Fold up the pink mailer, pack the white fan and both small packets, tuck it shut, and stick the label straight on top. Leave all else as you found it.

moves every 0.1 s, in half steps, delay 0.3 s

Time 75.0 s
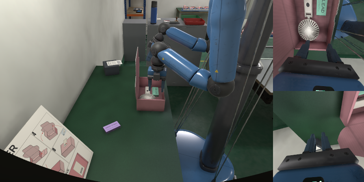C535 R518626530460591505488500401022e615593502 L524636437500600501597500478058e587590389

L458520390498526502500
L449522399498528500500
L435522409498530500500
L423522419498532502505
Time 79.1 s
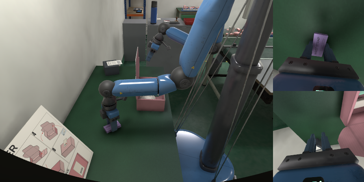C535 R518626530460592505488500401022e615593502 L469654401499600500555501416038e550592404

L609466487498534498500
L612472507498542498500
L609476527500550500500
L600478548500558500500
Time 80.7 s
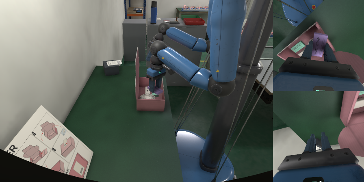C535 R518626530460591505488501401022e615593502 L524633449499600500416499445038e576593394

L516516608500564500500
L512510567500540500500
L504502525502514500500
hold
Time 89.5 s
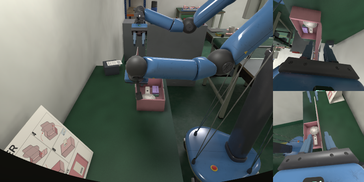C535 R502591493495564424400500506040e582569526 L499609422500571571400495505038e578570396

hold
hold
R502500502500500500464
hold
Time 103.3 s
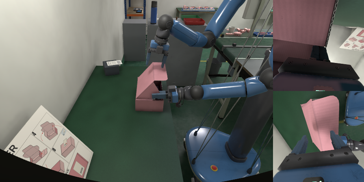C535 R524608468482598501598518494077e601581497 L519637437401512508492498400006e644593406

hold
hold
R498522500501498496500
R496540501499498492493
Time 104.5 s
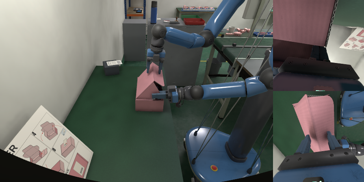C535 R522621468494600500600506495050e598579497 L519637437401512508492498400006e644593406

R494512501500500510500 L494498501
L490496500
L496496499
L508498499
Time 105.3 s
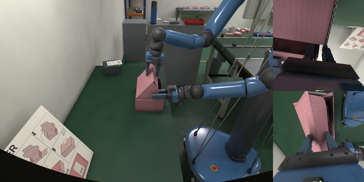C535 R520624468490599500599511495048e599580498 L521636436401512508492498400028e646593405

L527496454501478496500
L509498429499464492500
R500508500501500506500 L499494439499472482500
R504512501500500512500 L495488465500486474500
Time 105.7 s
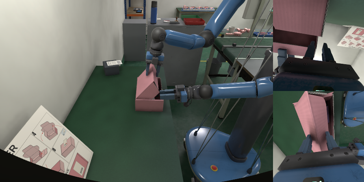C535 R521623468489599500599511495048e599580498 L531635431401513501499498400028e654592401

R506514501500502514500 L493482481500492472500
R508514501502502514497 L495482483500494472500
R508514501502500514509 L495482483500496472500
R508516501502500516500 L493480479499494467500
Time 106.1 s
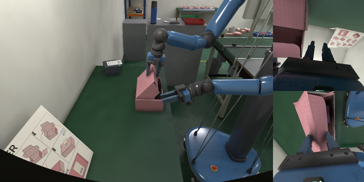C535 R521625468483599501598517495048e603583499 L530632421406530486513496401028e656591400

R510520500501500520490 L490474474499492457500
R514524500501500522500 L490470470500492447500
R514528500502500525500 L493474477501496456500
R514534500501500531497 L496486489502498476500
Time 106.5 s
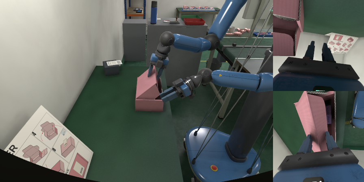C535 R523628468470595502595530495047e612587501 L529627416417553482517492402028e654592403

R512536500501500535500
R512534500501500533507
R510526500500500524500
R504514501500500512500
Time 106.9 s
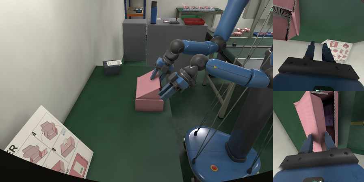C535 R526635468447585503584553496040e625591506 L528624413430569481517489402028e646593406

hold
R500502500
hold
hold
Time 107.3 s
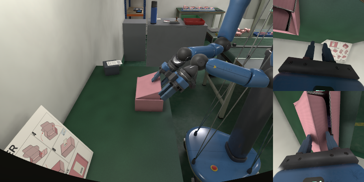C535 R527638468440580503580560496048e630592508 L528624413430569481517489402028e646593406

hold
hold
hold
L500502500
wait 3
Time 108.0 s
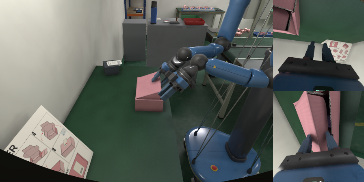C535 R527638468440580503580560496048e631592508 L528624413430569481517489402028e646593406

R510510502500500472506
R520518499498500445509
R518520499497500439500
R516520498497500439500
R508518499496500445500
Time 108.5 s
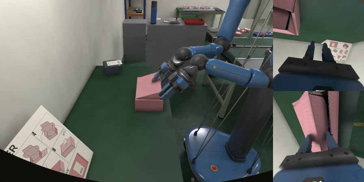C535 R529639468456590503590544496049e624591505 L528624413430569480517489402028e646593406

R506518501497500453500
R504514501500500472500
R502508500
hold
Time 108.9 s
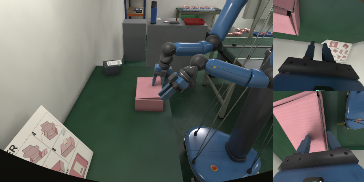C535 R532643467496600500600504495057e607585500 L528624413430569481517489402028e646593406

hold
R497458508498500500500
R489418521498500500495
R470424550496498501500
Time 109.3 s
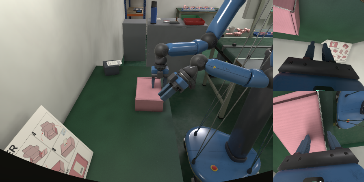C535 R532644467500600500600500495058e605584499 L528624413430569481517489402028e646593406

R454450578494496501491
R448462589494496501500
R450468587494498501500
R451470583494498501500
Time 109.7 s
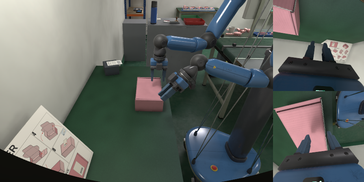C535 R526630478499600497600501497048e602583503 L528624413430569481517489402028e646593406

R451470583495496503496
R450468587495496503500
R449468591495496505496
R450466589495496505500
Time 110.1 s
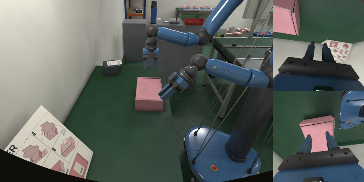C535 R516624494499600492600501499044e594579510 L528624413430569481517489402028e646593406

R450468587495496505500
R448468589495496507500
R450470585497498508500
R469480554
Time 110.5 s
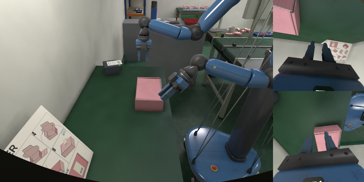C535 R504616517495599488600505502040e585573519 L528624413430569481517489402028e646593406

R491492517500500502500
hold
hold
hold
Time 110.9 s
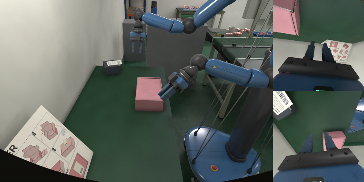C535 R497612529492599486600508503040e580567525 L528624414430569480517489402028e646593406

hold
R500504500 L500502500
R500514500e500512500 L500512500e500514500
R500528500e498528500 L500528500e500530500
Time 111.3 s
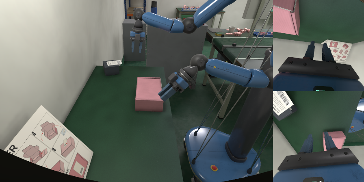C535 R498612528492599486600508503040e580568525 L528624413430569481517489402028e646593406

R500538500e500540500 L500540500e500540500
R500548500e500542500 L500550500e502542500
R500548500e500542500 L500550500e502542500
R500544500e500542500 L500544500e500540500
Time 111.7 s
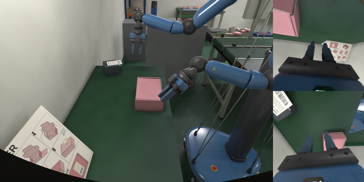C535 R497618528492599486600508503040e580573525 L528630413430569481517489402028e646599406

R500540500e500540500 L500540500e500540500
R502540500e500540500 L500538500e500540500
R502538500e500540500 L500536500e500540500
R500538500e500540500 L500538500e500540500
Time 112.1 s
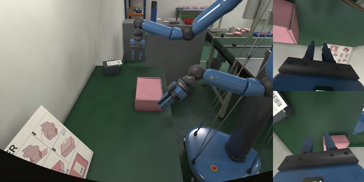C535 R497627529492599486600508503040e580582525 L528639413430569481517489402028e646608406

R500538500e498538500 L500538500e500540500
R500538500e498538500 L502538500e502540500
R500536500e498538500 L502536500e500540500
R500528500e498538500 L500530500e500540500
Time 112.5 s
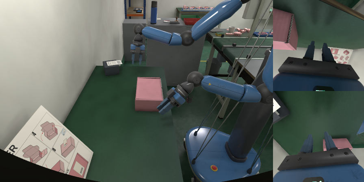C535 R497637529492599486600508503040e580591525 L528649413430569481517489402028e646616406

R500514500e498528500 L500516500e498530500
hold
hold
hold
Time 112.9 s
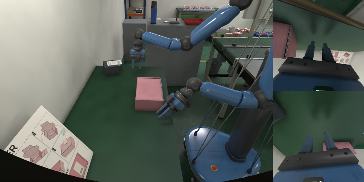C535 R497643529492599486600508503040e580599525 L528655413430569481517489402028e646624406

hold
hold
R480488548489488533500 L487462518528488490491
R459472595480476566500 L475426541553476482485
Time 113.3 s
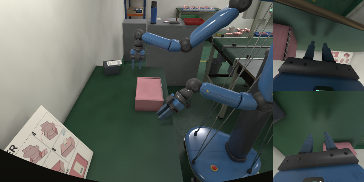C535 R497643529492599486600508503040e580599525 L528655413430569481517489402028e646625406

R454464616484478580500 L474418553556476478500
R452464616491486586500 L475428555552480476482
R452464612501498585500 L472432562553482474500
R455464604508506580500 L469432570551486471490
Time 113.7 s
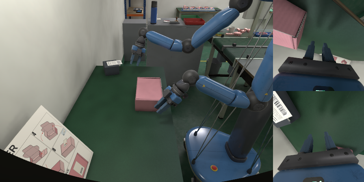C535 R490638545458587473588547513040e589605535 L524643420440580494530516406017e632625409

R474476565506506550500 L471440570543492472500
R492492525503504519500 L473448569536496475500
L470450578532498475500
L469452580528500474500
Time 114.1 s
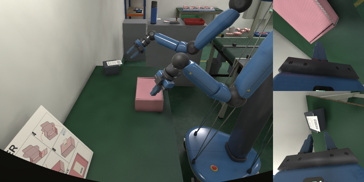C535 R482631565419554476552584515040e598609541 L517628437458588522546541422000e610621413

L482468552519502483500
L495488517
hold
hold
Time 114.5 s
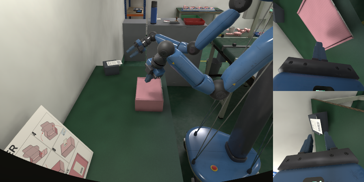C535 R482632566419553476551585515040e599609541 L512620450472589537553546429000e594613416

hold
hold
R502500500
R502498500
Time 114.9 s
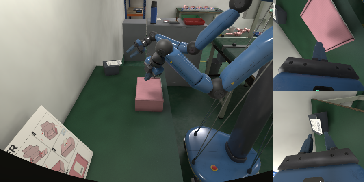C535 R482631565419553476551585515040e599609541 L512620450472588537553547429000e594613416

L500500500
hold
hold
R469532491496498512500
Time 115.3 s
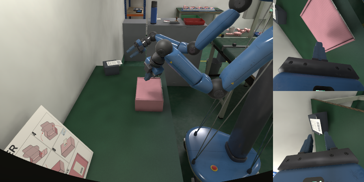C535 R482631565419553476551585515040e599610541 L512620450472588537553547429000e594613416

R438562484492498523500
R436558482495500519500
R448534486499500508500
R457514487
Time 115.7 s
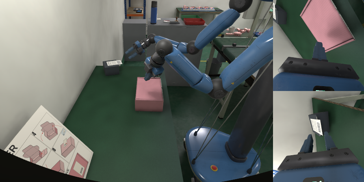C535 R475638564415545474544589513040e596607541 L512620450472588537553547429000e594613416

R466502487500500500460
R479498491
hold
hold
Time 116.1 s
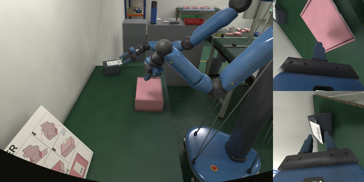C535 R465642561413542473540591512040e587600543 L512620450472588537553547429000e594613416

hold
hold
hold
hold
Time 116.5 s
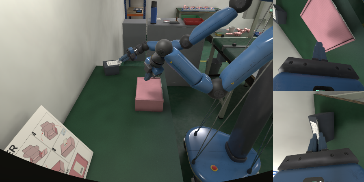C535 R464642561413542473540591512000e586599543 L512620450472588537553547429000e594613416

R506466501
R514430504
R525414508
R534422503
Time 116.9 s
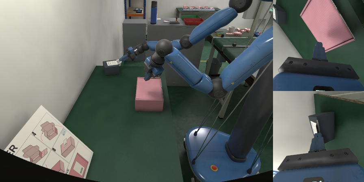C535 R464640560413542473540591512000e587600543 L512620450472588537553547429000e594613416

R544436476501500494500
R549450443500498488500
R550462415500498484500
R550470400503500482500
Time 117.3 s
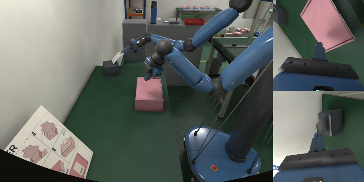C535 R472623560414544474542590513000e594606540 L512620450472588537553547429000e594613416

R549476394505500483500
R549482394505502483500
R548488396506504485500
R548490396508506487500
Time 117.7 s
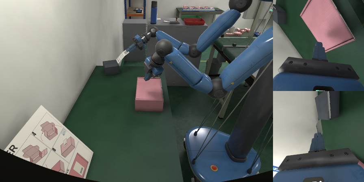C535 R484615537421557476555582514000e600613530 L512620450472588537553547429000e594613416

R551492395507508491500
R553496395505510495500
R554500397505512497500
R554502399506512501500
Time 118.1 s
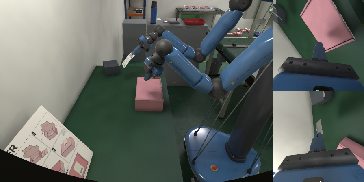C535 R494613517425564483562577515000e606617520 L512620450472588537553547429000e594613416

R558506402505514507500
R559510406502514510500
R560516410500516516500
R564522413497516520500
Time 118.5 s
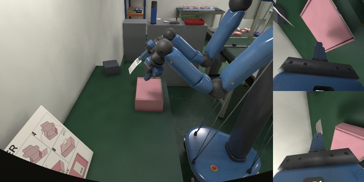C535 R506614495423563493562577512000e617621511 L512620450472588537553547429000e594613416

R567530419492516527500
R563534431489516531500
R539522457493510521500
R512508486
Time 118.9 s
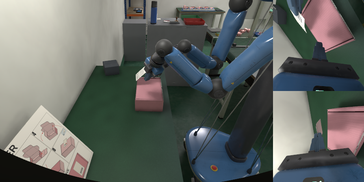C535 R520619476414551502551586503000e633624510 L512620450472588537553547429000e594613416

hold
R498500502500500500500
hold
hold
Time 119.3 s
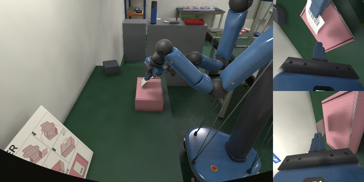C535 R525622470409542505542591498000e638625512 L512620450472588537553547429000e594613416

R502530502 L491520533500498500500
R501560504500498500500 L480544566
R505568505 L478556580500498500500
R512558502 L480558576
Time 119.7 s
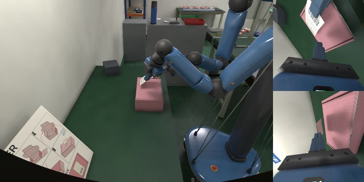C535 R525626470409542505542591498000e639625513 L511623455472588537553547429000e594613417

R514550500 L484558564
R510540498 L488556549
R504522499 L493550529
R502506498500500500510 L498542514
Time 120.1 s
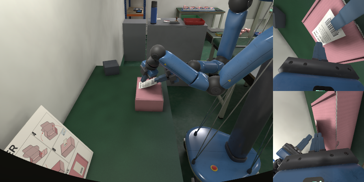C535 R527639471409542504542591498000e643625516 L507636470472589537554546430000e594612423

R500500500500500500509 L499524504
hold
hold
R502500500
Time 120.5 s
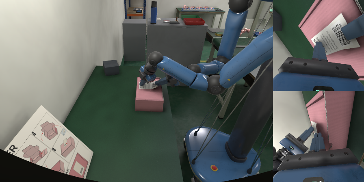C535 R527640470409542504542591498007e644625516 L506643473471588537554547430000e595613424

R512496500
R527490498500500500507
R545482499
R554478504500500498520 L504506501
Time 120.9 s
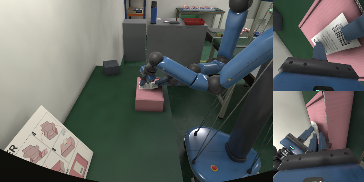C535 R529640470409542504542591498009e644625517 L506643473471588537554547430000e595613424

R541472537 L520494501
R523470572500500500516 L538486500
R517480598 L545498499
R519492610500500500517 L541516498
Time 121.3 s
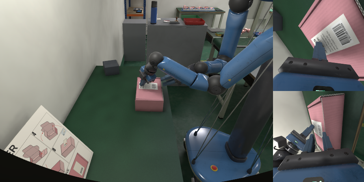C535 R538635473410543504543590498029e651624523 L508642473471588537554547430000e596614424

R523498613 L524516500
R520498604 L512506500
R510500564500502502500 L522494499
R503500523 L539486498
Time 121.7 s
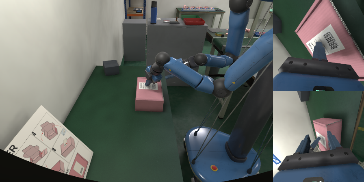C535 R544633499410543504543590498060e667621527 L515643473470588537553548430000e603617422

L543498499
L541518498
L524518500
L510506500
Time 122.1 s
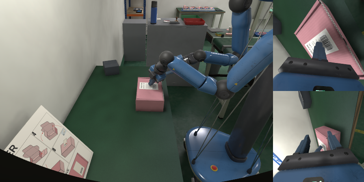C535 R544633505409542504542591498060e674619525 L522642472471588537554547430000e608619421

L504488501
L503464496500500498514
L494442475500500502500
L488436450501500506537
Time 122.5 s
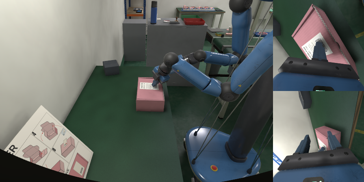C535 R544633505409542504542591498060e673619525 L525642472471588537554547430000e610620420

L483440427500500510500
L481446412500500512540
L480448408500500514528
L479452412500500512500
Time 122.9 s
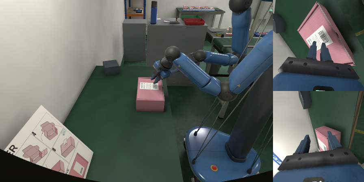C535 R544633505409542504542591498060e673619525 L523629462467587537551550430032e608619418

L488470446499500508500
hold
hold
L500500502500500500500
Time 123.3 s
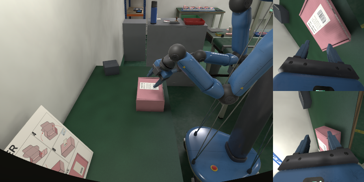C535 R544633505409542504542591498060e673619525 L519620445459583538547554430060e606619413

hold
hold
hold
hold
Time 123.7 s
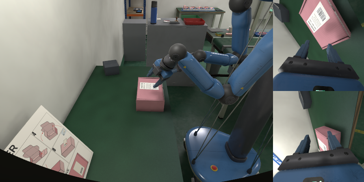C535 R544633505409542504542591498060e673619525 L519620445459583538547554430060e606619413

hold
hold
hold
L500500500
